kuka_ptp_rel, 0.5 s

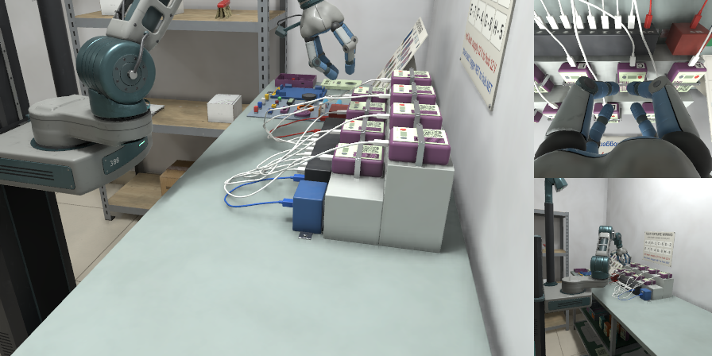R joints 11 -71 31 72 39 56 -24, 594 327 1024, 42 2 -91, 61 73 30, 35, tips 0 -22 158, 22 0 157, 0 33 158, -37 0 158. Torso joints 570. Base. Camera 743 -795 1276, -26 86 -44, 96 28 -1

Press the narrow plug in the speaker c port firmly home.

PTP_REL {A1 0.81, A2 -4.50, A3 0.69, A4 3.60, A5 -0.46, A6 -3.01, A7 5.18}
GRIP(23.0)
SET_index({index_x -2.1, index_y 0.0, index_z -1.1})
SET_middle({middle_x 0.0, middle_y -5.8, middle_z 0.5})
SET_ring({ring_x 9.8, ring_y 0.0, ring_z 0.4})
